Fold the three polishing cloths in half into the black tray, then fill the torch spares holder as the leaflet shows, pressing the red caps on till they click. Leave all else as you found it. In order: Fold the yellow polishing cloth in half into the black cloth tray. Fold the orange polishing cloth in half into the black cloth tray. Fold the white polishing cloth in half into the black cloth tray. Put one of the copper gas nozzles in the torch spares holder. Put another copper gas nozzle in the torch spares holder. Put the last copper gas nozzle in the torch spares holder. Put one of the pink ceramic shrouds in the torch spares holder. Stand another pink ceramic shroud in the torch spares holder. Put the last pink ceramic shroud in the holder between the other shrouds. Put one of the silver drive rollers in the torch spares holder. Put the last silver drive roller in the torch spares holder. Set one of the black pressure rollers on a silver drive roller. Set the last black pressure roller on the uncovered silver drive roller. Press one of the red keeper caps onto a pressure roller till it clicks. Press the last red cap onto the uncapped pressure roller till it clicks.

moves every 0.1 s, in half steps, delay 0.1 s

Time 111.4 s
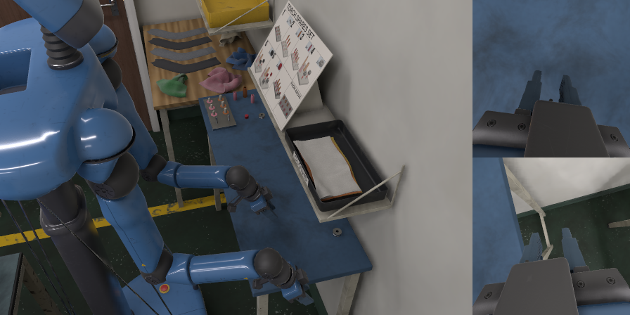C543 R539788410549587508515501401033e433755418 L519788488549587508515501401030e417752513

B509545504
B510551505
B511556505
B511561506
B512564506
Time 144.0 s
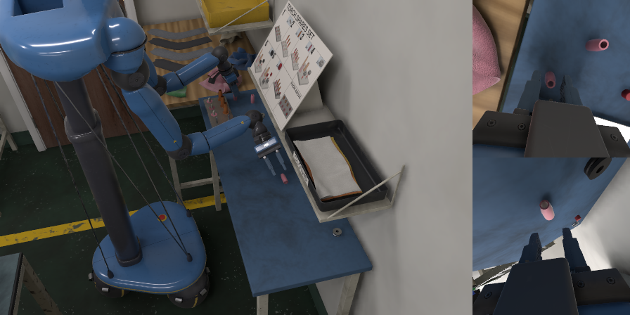C543 R530789538541559430591465523035e436751538 L486792681525596511540500408032e401751638

R512506496480498528500 L500520500
R514508498482498530500 L500522500
R514506498484500528500 L500522500
R510504498488502522500 L500516500
R506502500492502516500 L500510500
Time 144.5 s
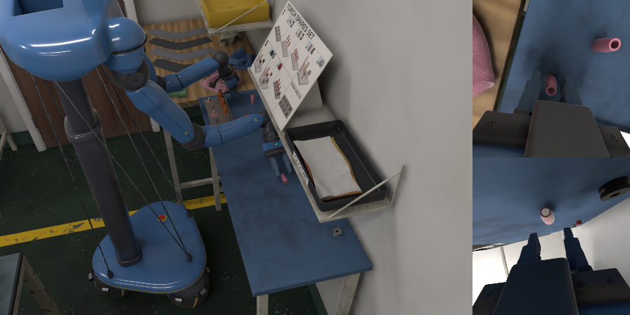C543 R534791537526555421596494528038e449746544 L486798681525596511540500408032e401751638

R502500500496500508500 L500504500
hold
hold
hold
hold
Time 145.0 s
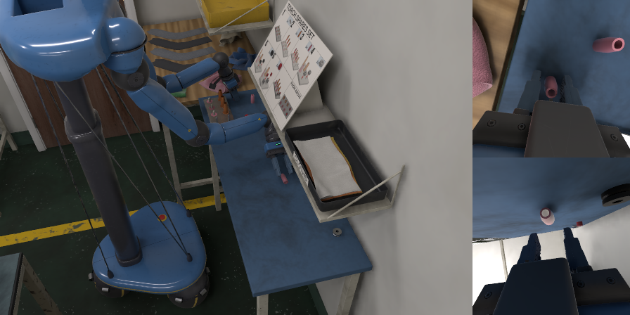C543 R534791537523554419596500527038e452744546 L486799681525596511540500408032e400751638

hold
R500504500
R500510500
R500516500500502500500
R500518500
R500518500500502500500
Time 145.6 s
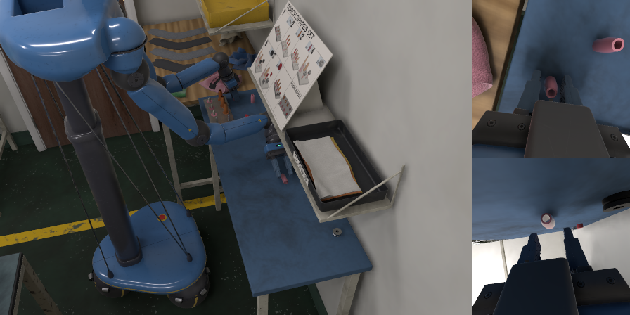C543 R534793537522554419596500527038e453743547 L486799681525596511540500408032e400751638

R500520500
R500516500
R500510500
hold
hold
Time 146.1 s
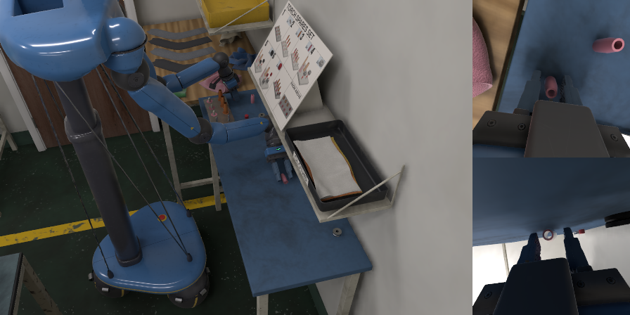C543 R534798537522554419597500526038e455742548 L486799681525596511540500408032e400751638

hold
R500500500500502500496 L500500500500500500496
hold
R500500500500500500496 L500500500500500500496
R500500498500500500496
hold
